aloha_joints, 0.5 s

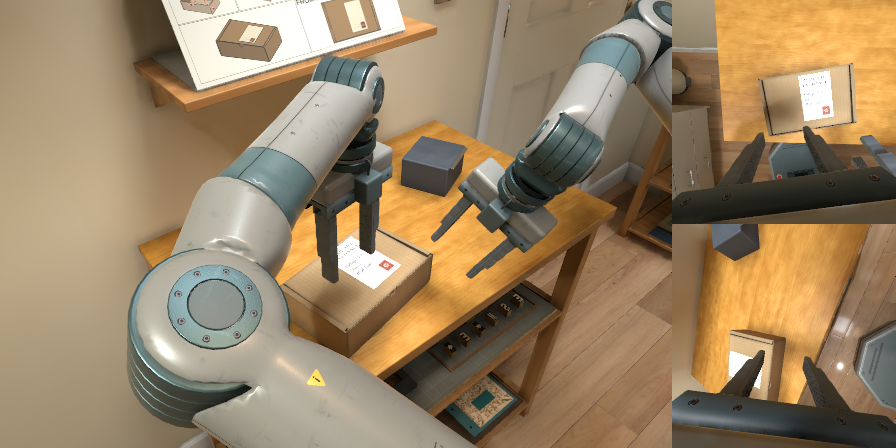R joints 119 34 -96 136 -92 86 13, 501 -120 119, 45 -1 -89, -89 2 -45, 70. L joints 116 20 -94 91 114 -94 70, 587 48 172, 0 0 -100, -1 -100 0, 70. Torso joints 530. Base. Camera 224 455 668, 54 -57 -62, -74 -67 -3
[2.020, 0.347, -1.640, 1.584, 1.987, -1.648, 1.224, 0.55, 2.071, 0.595, -1.670, 2.366, -1.613, 1.506, 0.219, 0.55, 0.530, 0.000, 0.000, 0.000]

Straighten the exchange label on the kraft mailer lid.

done
